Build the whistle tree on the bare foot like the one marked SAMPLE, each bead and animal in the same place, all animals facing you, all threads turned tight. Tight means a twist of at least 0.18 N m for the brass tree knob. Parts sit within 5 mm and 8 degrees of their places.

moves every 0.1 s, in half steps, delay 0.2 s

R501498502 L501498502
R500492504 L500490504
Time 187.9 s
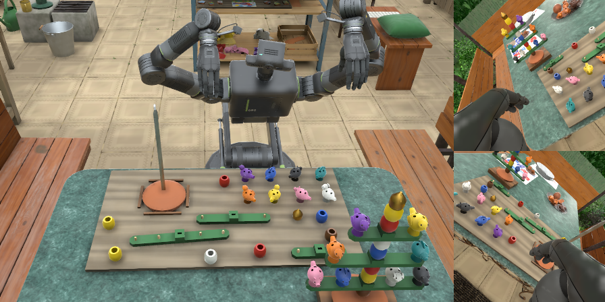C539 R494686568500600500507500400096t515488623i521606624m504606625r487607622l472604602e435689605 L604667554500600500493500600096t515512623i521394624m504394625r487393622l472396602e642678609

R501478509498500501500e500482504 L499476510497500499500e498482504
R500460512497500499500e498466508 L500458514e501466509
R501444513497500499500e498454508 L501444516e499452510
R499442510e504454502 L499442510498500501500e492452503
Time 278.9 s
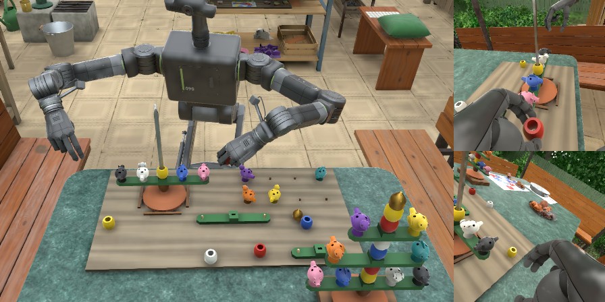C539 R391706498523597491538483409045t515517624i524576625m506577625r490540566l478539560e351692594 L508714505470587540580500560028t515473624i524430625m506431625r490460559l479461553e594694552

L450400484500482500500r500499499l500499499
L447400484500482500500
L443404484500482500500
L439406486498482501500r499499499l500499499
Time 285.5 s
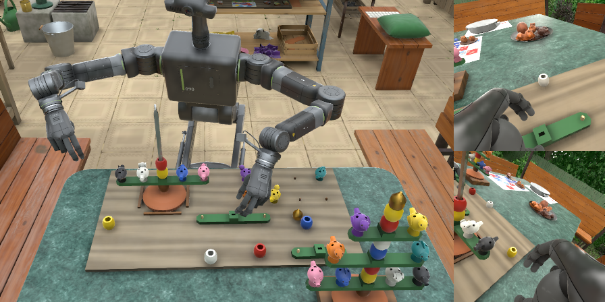C539 R391706498523597491538483409045t515517624i524576625m506577625r490540566l478539560e351693593 L518732470455589499497499600048t515485624i523422625m506422625r490460566l478461560e594690552

hold
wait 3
L498496501
hold
L498496501
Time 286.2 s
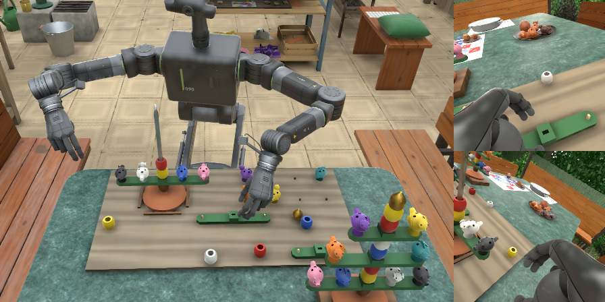C539 R391706498523597491538483409045t515517624i524576625m506577625r490540566l478539560e351692593 L519733469455589498495499600048t515485624i523422625m506422625r490460566l478461560e595691553

hold
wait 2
L494512501t500499500
L486528500t501493500i500503500m500503500r500500499l501500499
L481536500t500498500i500502500m500501500r500500501l501500500
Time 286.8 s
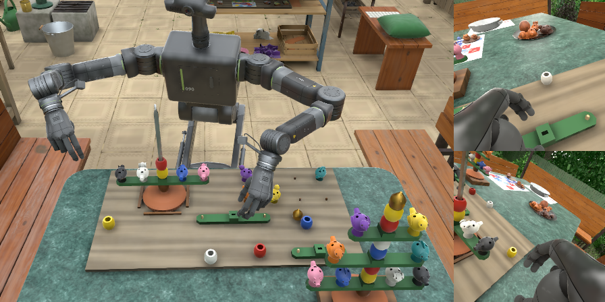C539 R391706498523597491538483409045t515517624i524576625m506577625r490540566l478539560e351692593 L519733469455589498495499600048t515485624i523422625m506422625r490460566l478461560e595691553

L484532501t500496500i500502500m500502500r500499500l500500499
L487526501497500499500t501488498i500506499m500506499r500499498l500500498
L488524503t500497500i500504500m500504500r500500501l500500501
L492514503t500494501i500509501m500508501r500501501l500500501
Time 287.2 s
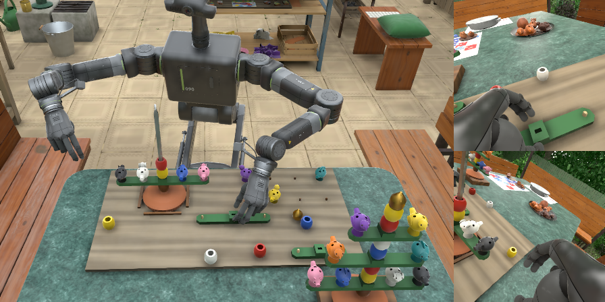C539 R391706498523597491538483409045t515517624i524576625m506577625r490540566l478539560e351692593 L516739469455589499496499600042t515481624i523424625m506423625r490460566l479461560e593694551

Lt499503501i500504501m500504501
Lt500490498i500504499m500504499r500500498l500500499
L499494503t502479493i499507497m500507496r500500497l501500497
L499474503t503473491i499510497m500509496r500500497
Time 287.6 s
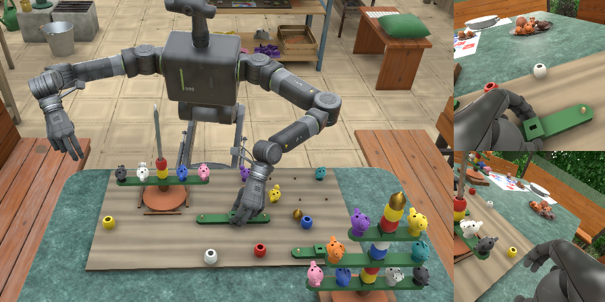C539 R391706498523597491538483409045t515517624i524576625m506577625r490540566l478539560e351692593 L514743469455589498496500600030t515475624i524430626m506429625r490460566l479461560e592695550

L497448502t502476492r500500497l501499497
L488426507t502476492i498514496m500513496r500500497l501500497e494468494
L472412515r500500497e489460490
L459404521r500500497l500500498e480460484
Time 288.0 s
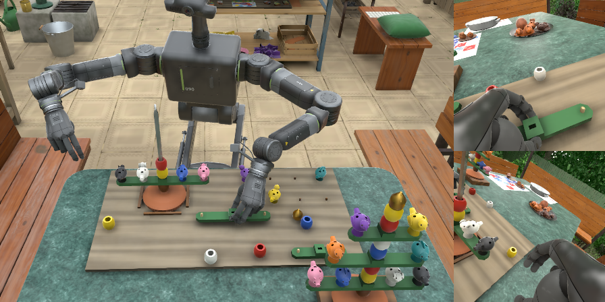C539 R391706498523597491538483409045t515517624i524576625m506577625r490540566l478539560e351692593 L513739469455589498495500600027t516472623i524430625m506430624r490460563l479461557e592694550

L454404522r500500497l500500498e477462482
L452402521e474460481
L450402522i499513497r500499498l500499498e468456480
L450402522
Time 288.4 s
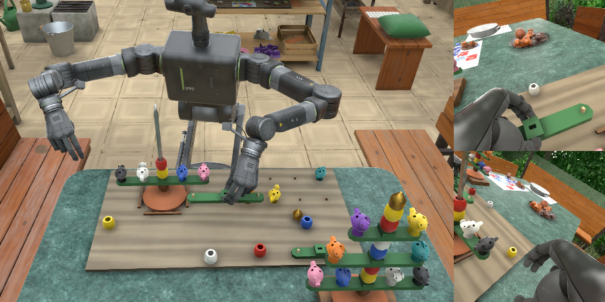C539 R391706498523597491538483409045t515517624i524576625m506577625r490540566l478539560e351692594 L507723472455589498495500600026t515472624i523431625m506431625r490460560l479461554e589686548

L449402520
L448404519r499499499l500499499
L446406515
L445406513500498500500e444446483
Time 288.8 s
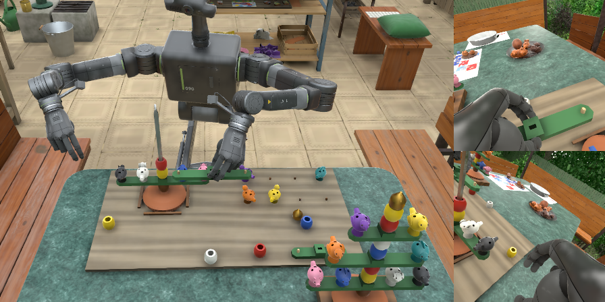C539 R391706498523597491538483409045t515517624i524576625m506577625r490540566l478539560e351692594 L495700476455589498495500600026t515472624i523431625m507431625r490459558l479460552e582677544

L443406515r500499499l500499499e439440486
L443406515
L443408515
L443408515
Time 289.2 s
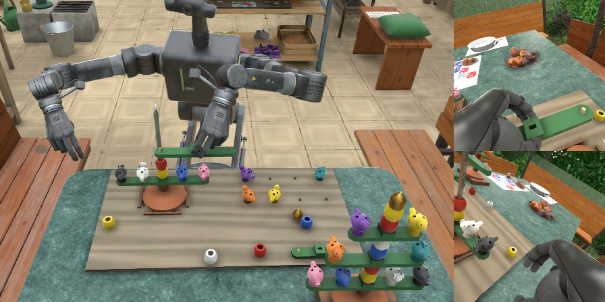C539 R390706498523597491538483409045t515517624i524576625m506577625r490540566l478539560e351692594 L484681479455589497495500600026t515472624i524431625m507431625r490459557l478459551e571666540

L444410516
L444408521e428442510
L449414527501498502500t503475492m499512496r500499500
L462432533
